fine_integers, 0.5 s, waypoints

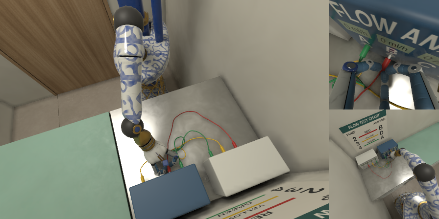R 693 203 33, 43 45 -78, 31 -89 -34, 6, tips 0 -14 133, 4 9 132, -7 6 131. Base. Camera 761 218 731, -43 -4 -90, 0 100 -4
69340,20278,3338,-26057,-2986,-7001,598,0,-1412,13266,439,902,13169,-682,561,13141,0,0,0

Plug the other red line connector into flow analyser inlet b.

69703,19879,4625,-24672,-2155,-10227,0,0,-18,12377,-685,-397,11874,693,-351,11945,10,3,0
